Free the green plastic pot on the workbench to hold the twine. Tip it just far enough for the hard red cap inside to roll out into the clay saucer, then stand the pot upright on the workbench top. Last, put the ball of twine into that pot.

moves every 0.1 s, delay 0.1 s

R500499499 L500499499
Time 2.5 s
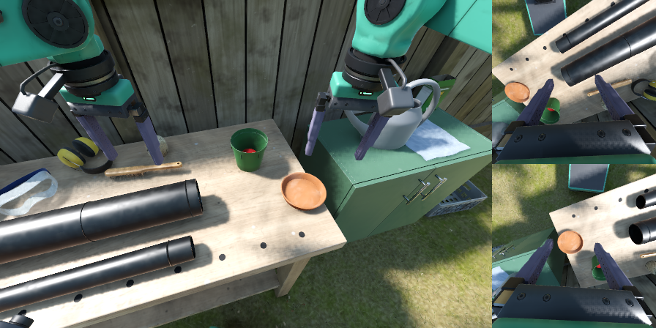C548 R541572320500600500401500514080e589525267 L449572318500600500401500514080e402517259

R499502502502500500500
R497507508504500500493
R494513517506501500500
R490518525509501501494
R487523532513501501500
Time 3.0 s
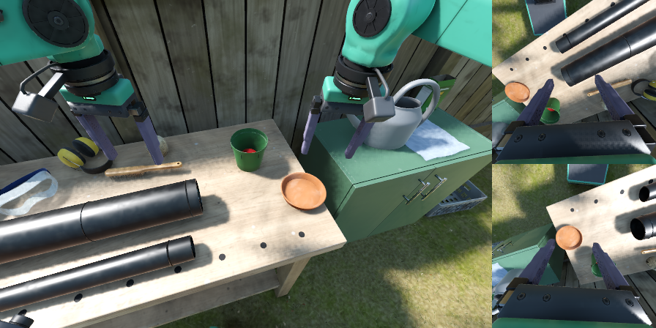C548 R539576326500600506401499515067e588526269 L448572318500600500401500514080e402517259

R485527537515501501494
R485528539516501501500
R485528539516501501494
R485528539516501501500
R485528539516501501494
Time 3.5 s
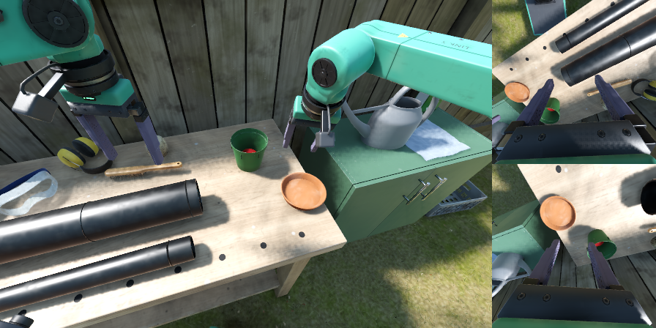C548 R531591346499595532401494516055e583530275 L449572318500600500401500514080e403517259

R485528539516501501500e482510514
R485528539516501501493
R485526539516501500500
R485526538516501501496
R485525536516500501500
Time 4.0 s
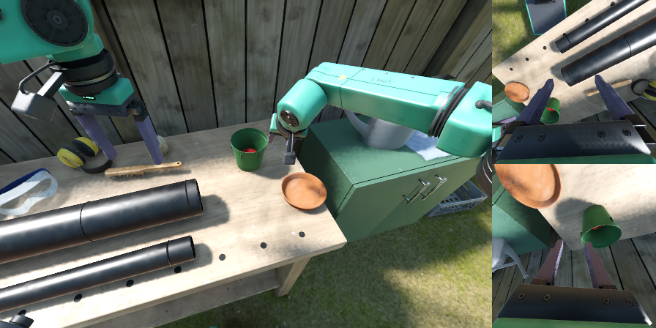C548 R523606367500583556402489515038e573537283 L449572318500600500401500514080e403517259

R488522532514500501500
R491517525511501501500
R494511517508501500500
R497505509506500500500
R499501503503500500497
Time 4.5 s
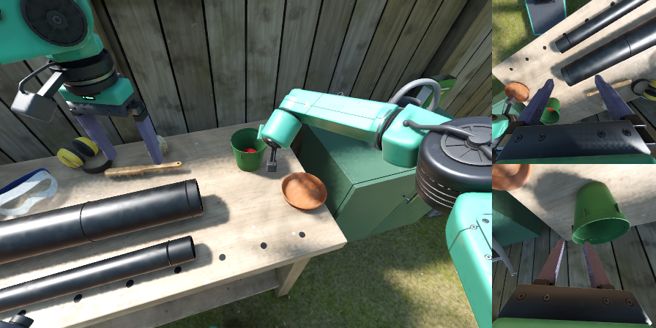C548 R518615381500571571402486514038e562545288 L449572318500600500401500514080e403517259

hold
R501499498500500500497
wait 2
R501499499
hold
R501502500
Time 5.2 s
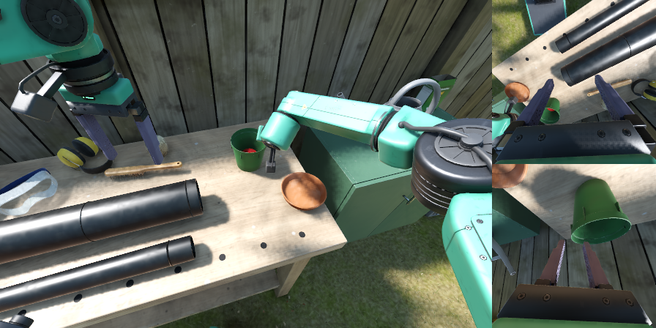C548 R517616382499570572402485513035e561546288 L449572318500600500401500514080e403517259

R501507503500500500495 L501499498
R501512507
R501516509500500501491
R501517510
R501517511
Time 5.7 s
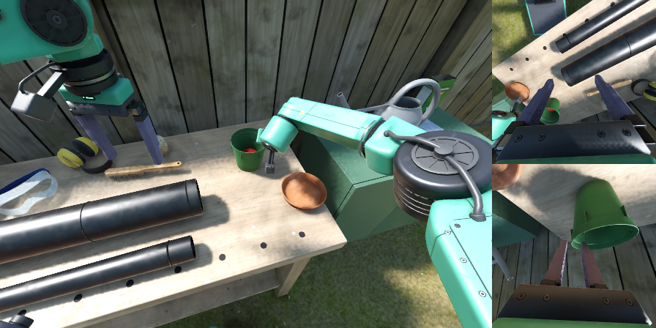C548 R518622386499570571402485514026e558551289 L449572318500600500401500514080e403517259

R501514509
R501511507
R501507503
R501502500500500500497
R501499499500500500497
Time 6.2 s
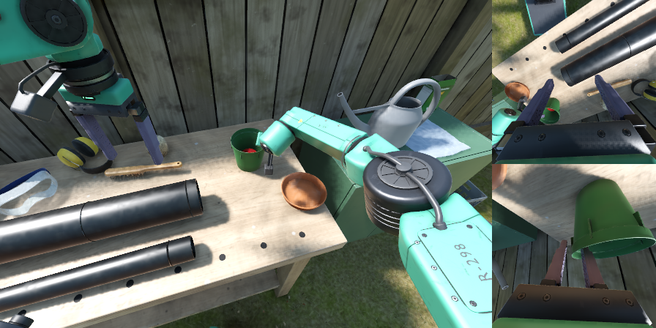C548 R518628390499570571402485514026e552559289 L449572318500600500401500514080e403517259

hold
R501499498501500500477
hold
hold
hold
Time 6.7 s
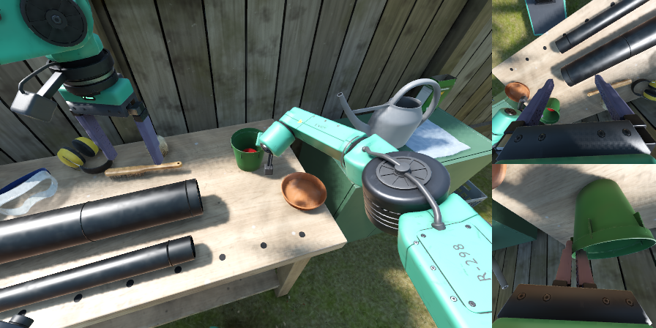C548 R518628390499570572402485514006e552559289 L449572318500600500401500514080e403517259

R502494498
R503485497499499498500
R507473495499498495500
R513462492498496492500
R518462490498494489500 L501499497
R521471489497492486500
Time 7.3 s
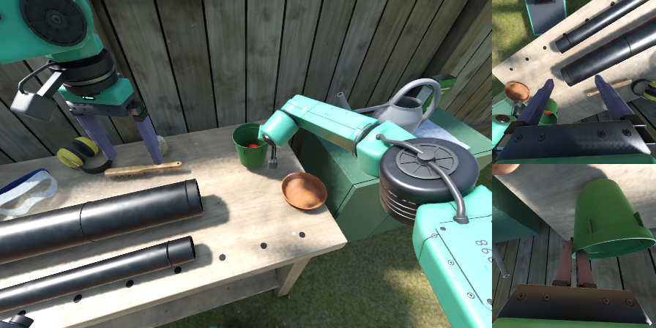C548 R520619389502571570401493511006e557552289 L449572317500600499401500514080e403517258

R524481489496491484500
R524486489496491484500
R524489489497491484500
R524490489497491483500
R525491489496491483500
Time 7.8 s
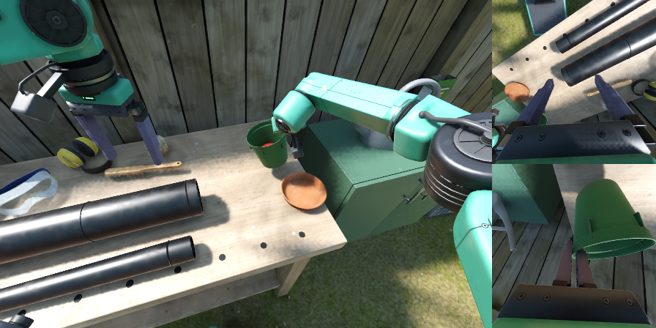C548 R532609384512574567402521494006e564543287 L449572317500600500401500514080e403517259

R524492489496491484500
R524494489496492484500
R524496489496492483500
R524498489496491483500
R524500489496491484500
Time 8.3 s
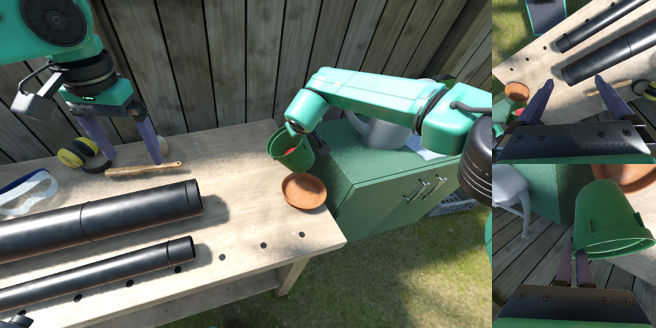C548 R546606378526572564418551475006e570537284 L449572317500600500401500514080e402517259

R524501489496491484500
R524503489496491483500
R523505489497492483500
R523507489497492484500
R523507490496491484500
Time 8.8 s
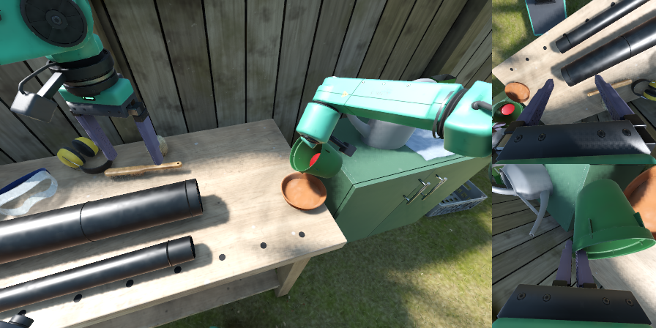C548 R558608373536567565443571459006e573534282 L449572317500600500401500514080e402517259

R523507490495491483500e500496499
R523506489496492484500
R521505490497493485500
R516505492497494488500
R511503494498496491500
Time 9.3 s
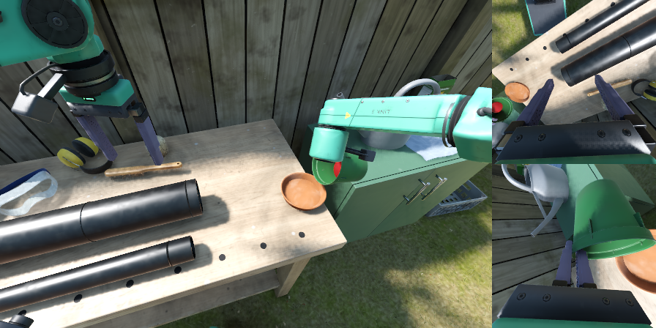C548 R569612369544561566469580448006e574532281 L449572317500600500401500514080e402517259

R507500496499498495500
hold
hold
hold
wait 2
R501498497
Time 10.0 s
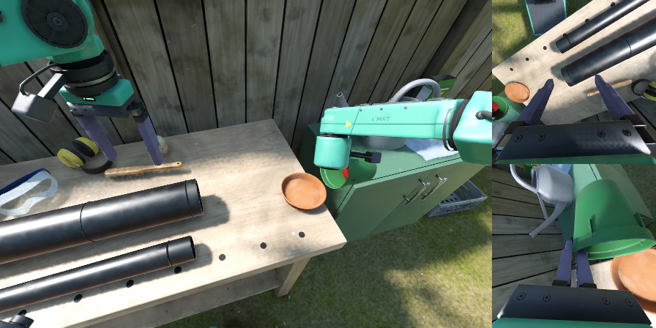C548 R572613368546558567478581445006e575532280 L449572317500600500401500514080e402517259

hold
hold
hold
R497500498500500496500
R494502498501500493500
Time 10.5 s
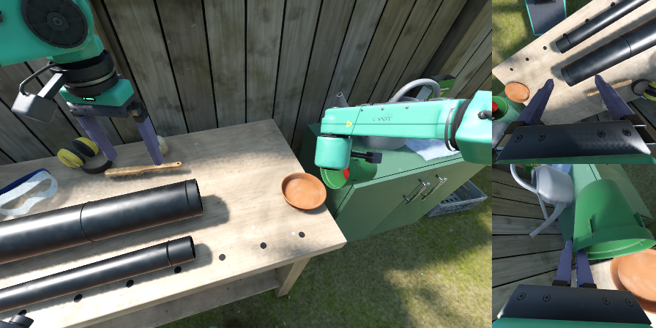C548 R572613368547558567478581445006e575532280 L449572318500600500401500514080e402517259

R491504497502499490500
R488505496503499488500
R487505496503500486500
R487505497503500486500
R488504497503500488500
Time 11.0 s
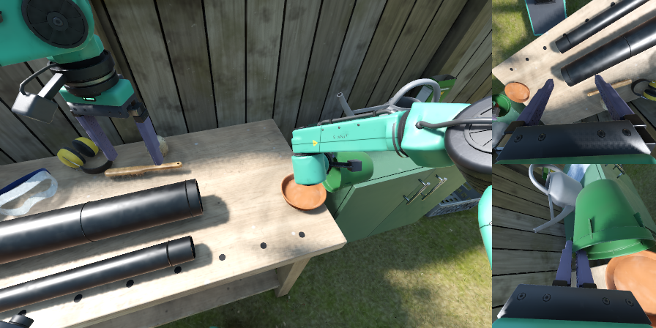C548 R567616367557544569496585448006e565535285 L449572317500600500401500514080e402517259

R489503496503500489500
R492501496502500490500
R494501496502500492500
R494500497502500493500
R494500497501500493500
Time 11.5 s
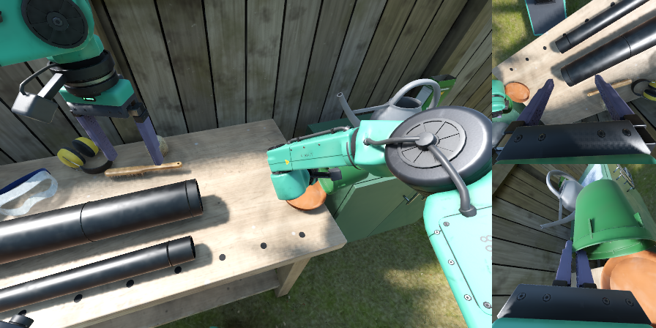C548 R562617366564531571512587452006e554542288 L449572317500600500401500514080e403517259

R494499498501500493500
R494500497502499493500e494512501
R494499497502499493500e494514502
R495500497501500493500e495514501
R495499498501500494500
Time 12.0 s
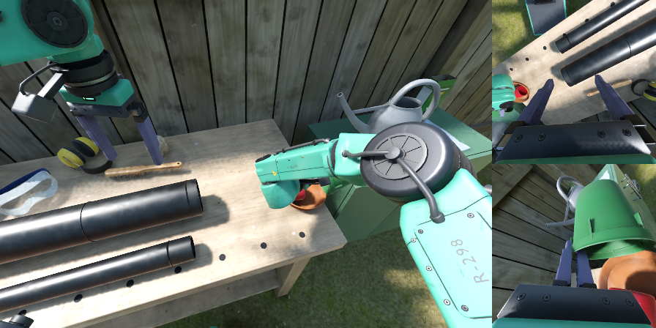C548 R558618365566520572523586454006e549547289 L449572318500600500401500514080e403517259

R496500497501500495500
R498499498501500497500
hold
hold
hold
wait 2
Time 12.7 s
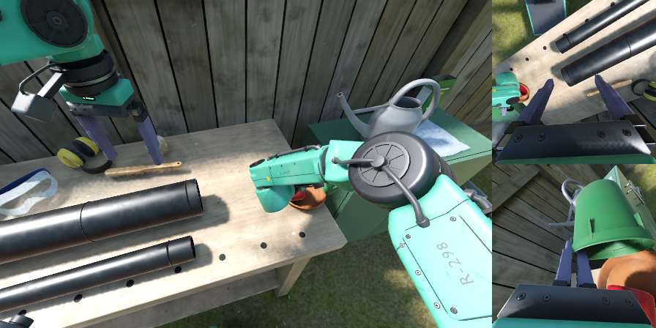C548 R556618365567516572528585455006e547551289 L449572318500600500401500514080e403517259

hold
R502499499
hold
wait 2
R504495499500500502500
R507490499499500505500
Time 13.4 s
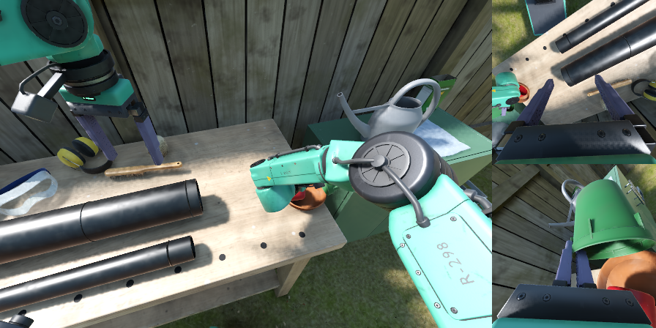C548 R557618365567516572528585455006e548550289 L449572317500600500401500514080e403517259

R510484500498500510500
R513480500497501514500
R512478500497501516500
R509478500497501517500
R505479499497501518500
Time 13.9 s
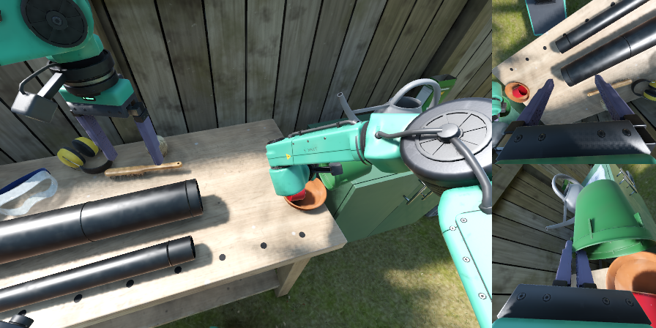C548 R561610365563532571510587452006e558538287 L449572317500600500401500514080e403517259

R501480498497501518500
R496481497498501518500
R492483496498502518500
R488485495498502518500
R484486494498502518500e513492490
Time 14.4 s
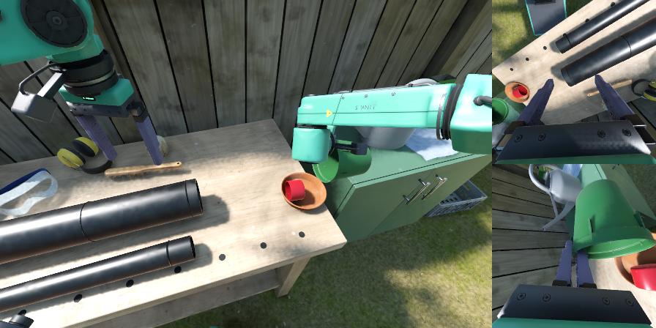C548 R560600365548557567476582447006e574527279 L449572318500600500401500514080e402517259

R481488494498502519500e509492492
R479489493499502519500e508495493
R478491493499503518500
R478492493499503518500
R478494493498502518500
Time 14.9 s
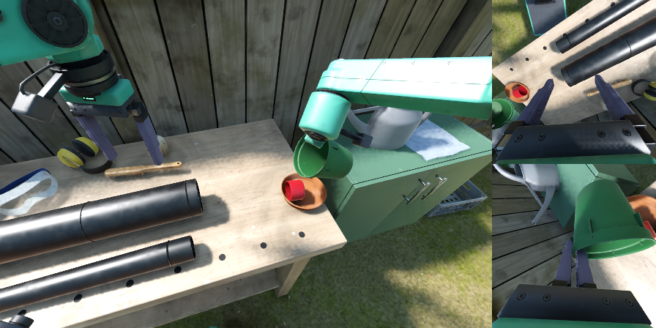C548 R550595362530571564450569447006e578524275 L449572318500600500401500514080e402517259

R478496493498502518500
R477498493499502519500
R477500492499502519500
R478502492498503518500
R478504493498503518500
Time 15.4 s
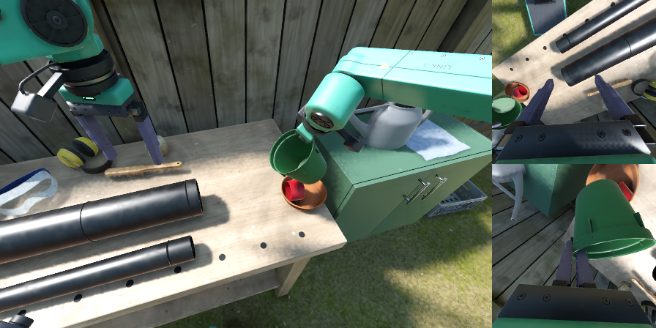C548 R538593359507579561428546448006e583527273 L449572318500600500401500514080e402517259

R477506493499502519500
R477508493499502519500
R477509493499502519500
R478510492498503519500
R477511492498502518500
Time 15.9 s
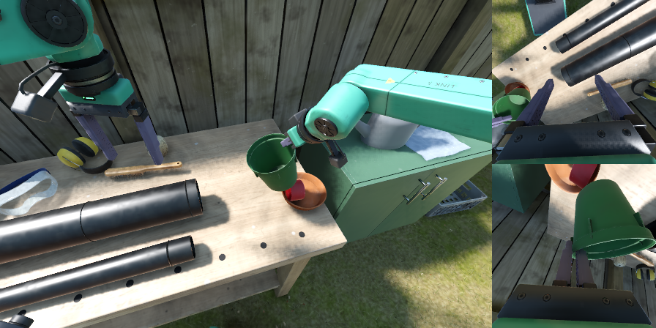C548 R526597356482579559414517451006e588533273 L449572318500600500401500514080e402517259

R477513493499502518500e505515501
R480524494499502517500e502516503
R483535494499502514500e500521505
R490543495499501508500e496525508
R496545497499500503500e494522508
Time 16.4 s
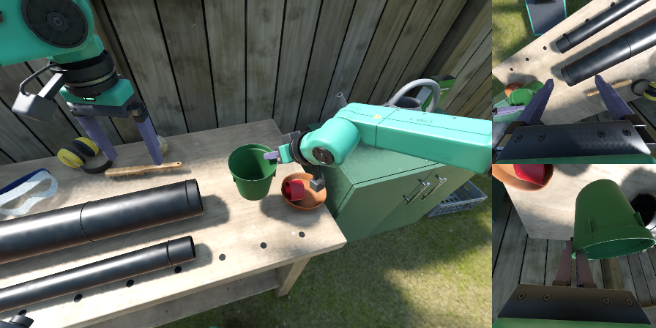C548 R514609354461571558411489455006e589542274 L449572318500600500401500514080e402517259

R500539498e493516507
R501529498
R501518497500500500500
R500510497500500501524
R500504498
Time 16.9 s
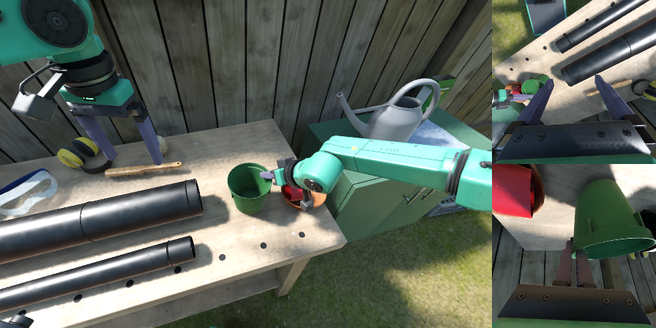C548 R513627353459571558412486455006e587550277 L449572317500600500401500514080e402517259

hold
R500500498
R500500498
hold
hold
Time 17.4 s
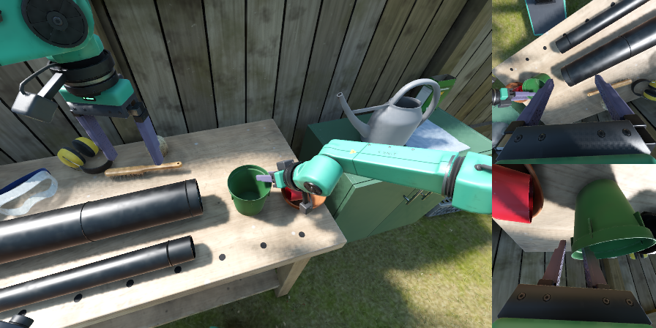C548 R513628353459570558412485455030e586551277 L449572318500600500401500514080e402517259

hold
hold
R500499498
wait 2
R502492495 L497499506502499500500
R505484491 L493499516505497501500
R510472486 L488499527508495501500
R514464482 L484498537510494501500
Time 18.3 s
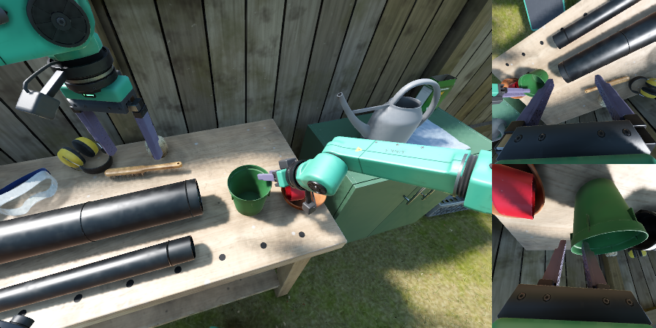C548 R515624351459570558412485455030e588550276 L447572322499600504401499511080e403517259

R517457481 L481498544512493501500
R519453482 L479498548513492501500
R520451483 L478498551514492502500
R521451484e518488470 L477498551515492502500
R521452485 L477499551515492502500
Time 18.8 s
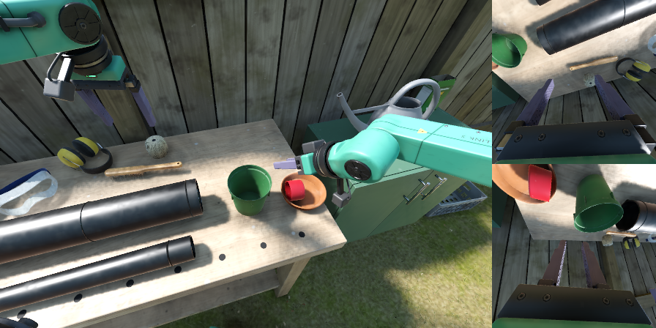C548 R525598342459570558412485456030e602540259 L434572350495596527400496495080e406516266

R521452485 L477500550515492501500
R521451485 L477501550515492501500
R521451485 L477503550515492502500
R521451485 L478506550514492502500
R521452485 L478508548514492502500
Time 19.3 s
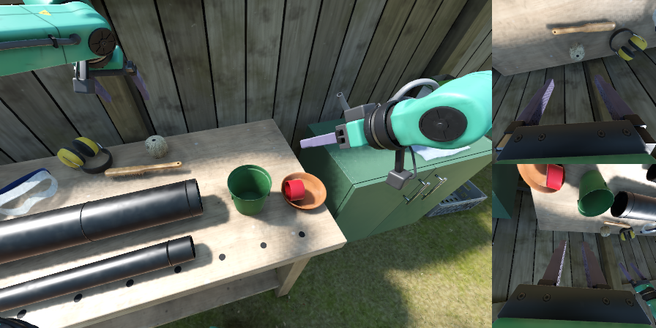C548 R535575335459570558412485455030e607539247 L424573374488588546402497481080e410517273

R520454486 L480509544513493501500
R517459488e503504494 L482509539512494501500
R513469490e501508502 L486507529510495501500
R510480493e501508503 L491505519507497501500
R505489496e500504503 L496502508
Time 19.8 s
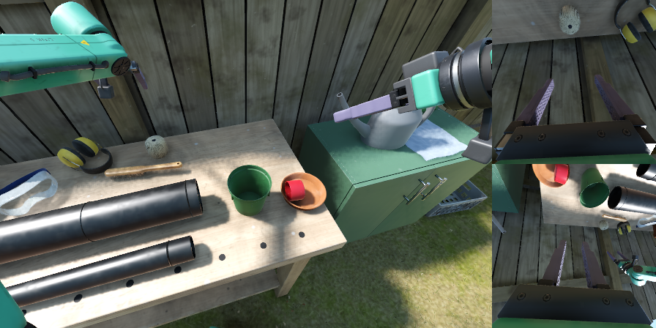C548 R545555329459570558412485455030e609541241 L414579395480577560405499469080e417523285

Re500503503 L499500501502499500500
R500499498
hold
L500499499
R500499499
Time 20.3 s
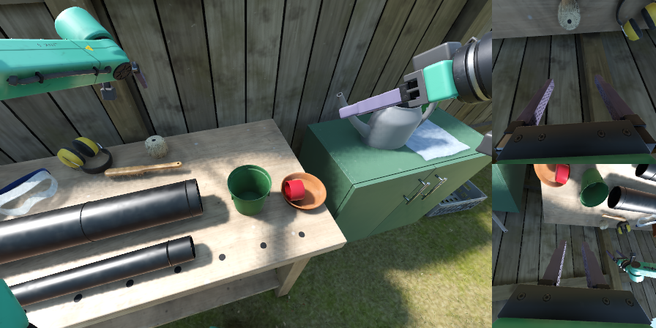C548 R545554328459570558412485455030e609542242 L414579396480576561405500469080e417523285

hold
R499499500
hold
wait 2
R500500498 L500500498
R500504498e500504500 L500504498e501506502
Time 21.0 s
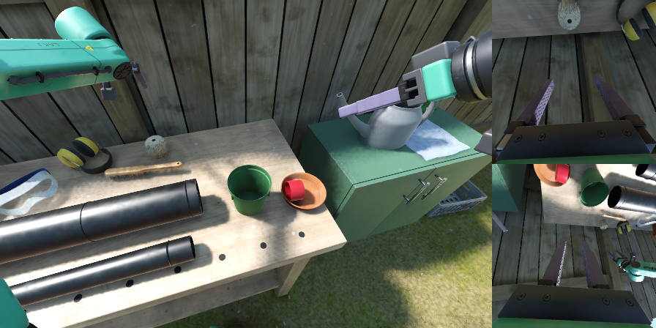C548 R545553329459570558412485455030e609542242 L414579396480576561405500469080e417523285

R500510499e500510501 L500510498e502512502
R500516499e500517501 L500516499e502518502
R500520499e500521501 L500520499e501521502
R500524499e500523500 L500524499e501523502
R500525499e500523500 L500525498e501524502
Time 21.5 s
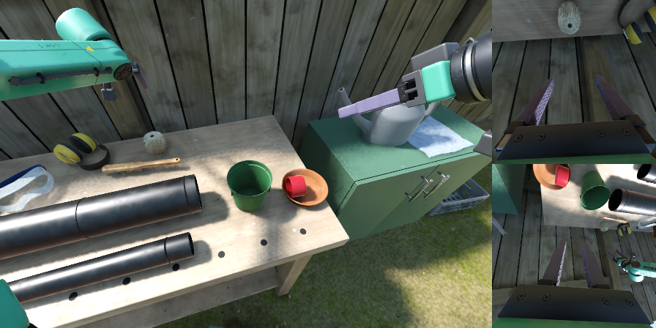C548 R545554329459570558412485455030e609542242 L414579396480576561405500469080e417524285

R500524498e500523500 L500524498e501524502
R500521498e500522501 L500521498e501523502
R500521498e500521501 L500520498e501522502
R500519499e500520501 L500519498e502521502
R500520499e500521501 L500520499e502522502
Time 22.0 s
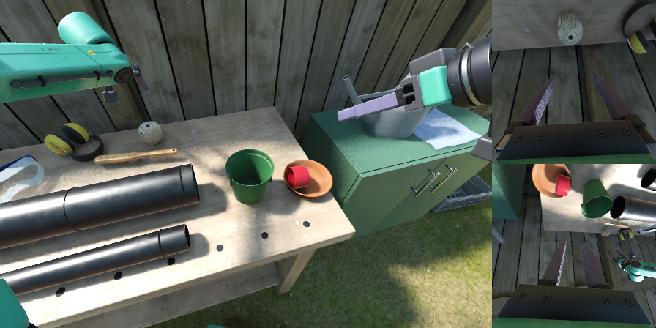C548 R545555329459571558412485455030e609544241 L414581396480576561405500469080e417525285

R500520499e500521501 L500520499e501523502
R500521499e500522501 L500521498e501523502
R500521499e500522501 L500521498e501523501
R500521499e500522502 L500520499e502523502
R500521499e500522501 L500521499e502523502
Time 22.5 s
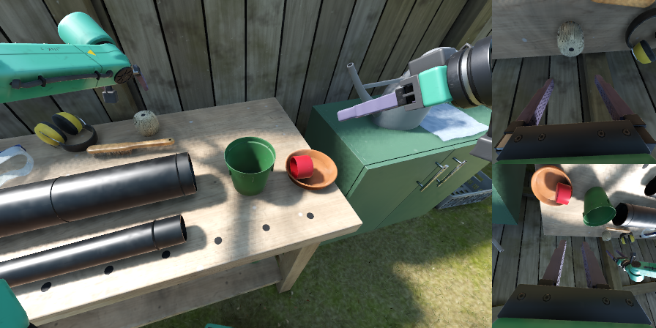C548 R545555329459570558412485455030e609542242 L414581396480576561405500469080e417524285

R500522498e500522501 L500522498e501523502
R500521498e500522501 L500521498e501522501
R500520499e500521501 L500520499e501522502
R500519499e500520502 L500518499e502521502
R500518499e499520502 L500518498e502521501
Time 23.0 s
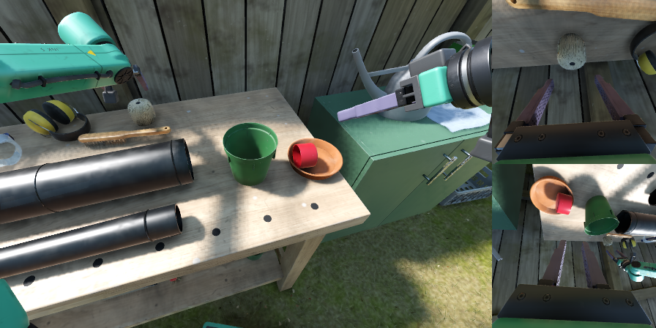C548 R545555329459570558412485455030e610542242 L414581396480576561405500469080e417524285

R500516499e499520503 L500515498e502521501
R500511499e499515503 L500511499e502517501
Re499508502 L500504499e501509502
hold
hold
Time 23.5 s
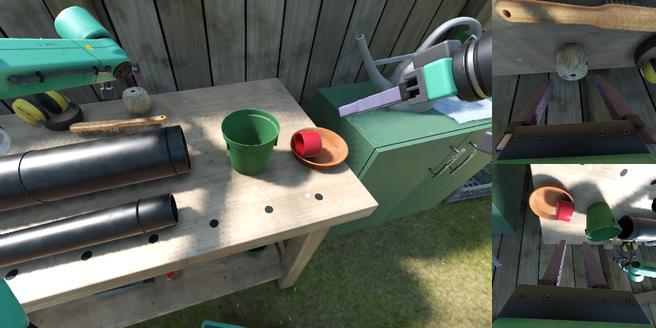C548 R545553329459570558412485455030e609542242 L414578396480576561405500469080e417523285

hold
hold
L500505502
L499509505
L498512508
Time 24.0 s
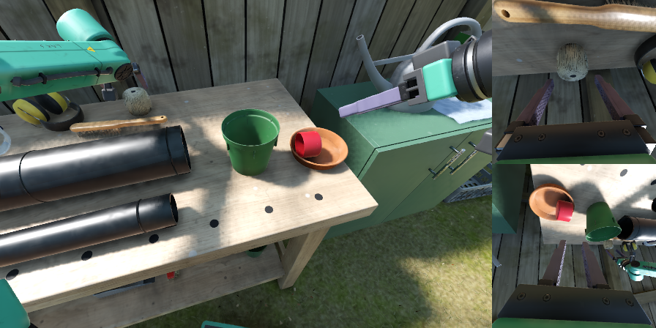C548 R545553329459570558412485455030e609542242 L414580397480576561405500469080e417524286

L497514509500501500500
L497515509
L497514508
L498512507500500500500
R500500498 L498509505
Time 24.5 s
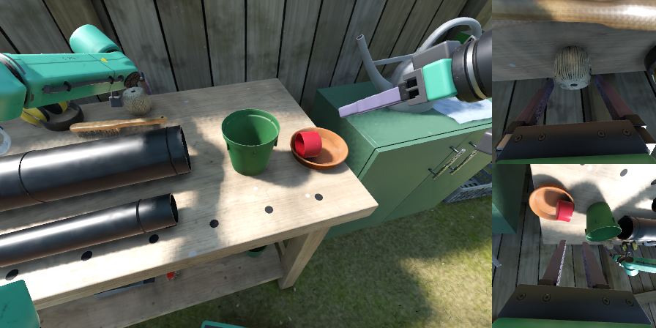C548 R545553329459570558412485455030e609542242 L412588402480577561405500469080e421530291

L499505502
hold
hold
L500499499500500500460
L500499499500500500460
L500499499500500500460
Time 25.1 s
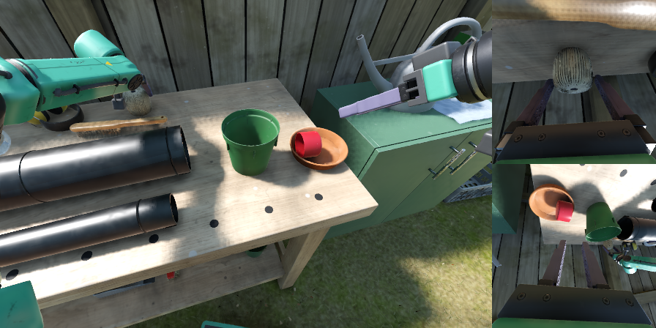C548 R545553329459570558412485455030e609542242 L412590403480577561405500469080e422532293

L500499498
L500499498500500500490
L500499498500500500490
L501498498500500500490
L505493496500501500500
L510485493500503500500
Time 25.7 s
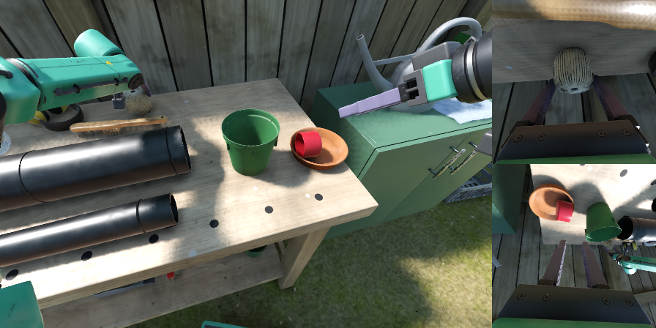C548 R545554329459570558412485455030e609542242 L412590403480577561405500469070e422532292

L517475488499506500500
L524468483498508500500
L530465479497510501500
L535466477497511501500
L539469476497512500500e493489487
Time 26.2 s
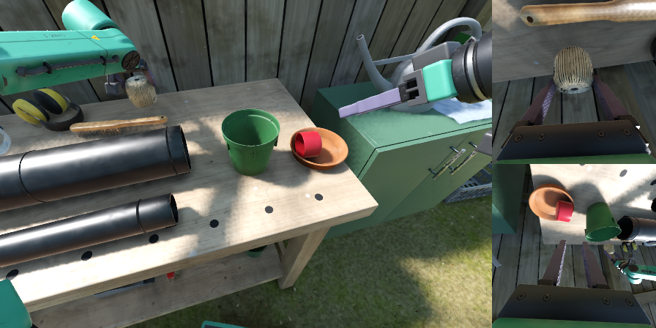C548 R545554329459570558412485455030e609542242 L426574395489579561401498484070e418522285

L540471475497513500500e493492489
L541473474496513500500e497491490
L542474473496514501500
L543475473497514501500
L544477472497514500500
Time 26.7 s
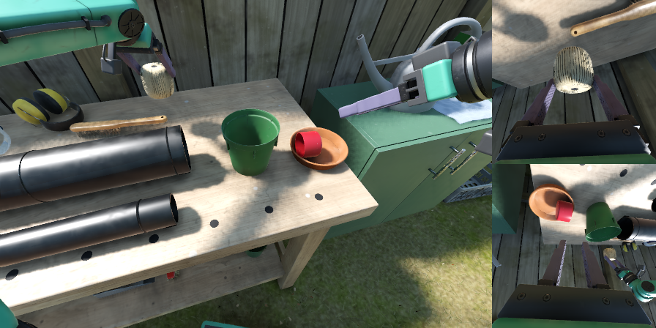C548 R545554329459571558412485455030e609542242 L445561383501582558400497506070e416517280

L545481471496515500500
L545484470496515501500
L545487470496515501500e505499503
L546490470496515500500e505501505
L547495470496515500500e508497505
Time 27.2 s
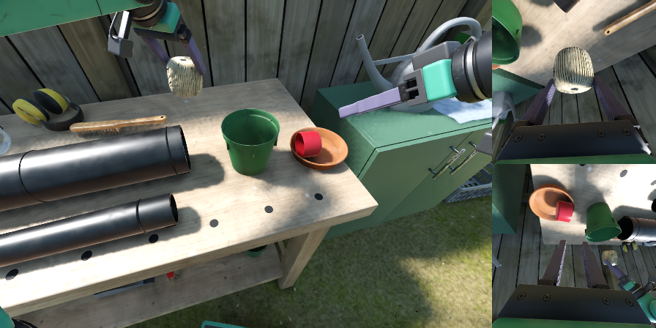C548 R545553329459570558412485455030e609542242 L471552367515586549406497535070e418513278

L547497469496516501500e511495505
L547500468496516501500e510501509
L546502469496515500500e511502510
L542503471496514500500e513499509
L538502474496513500500
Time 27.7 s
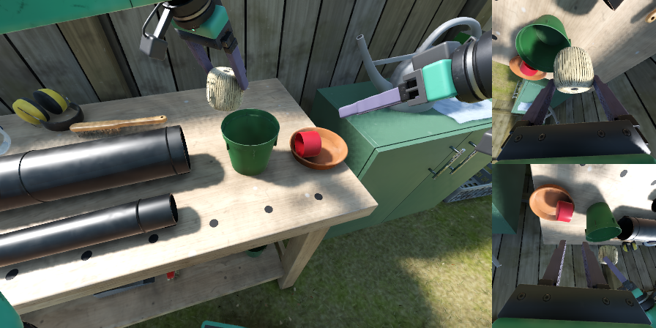C548 R545554329459570558412485455030e609542242 L495553351525589538419498559070e423512281

L528502480497510500500
L518500487499506500500
L508500493499503499500
L502499497
hold
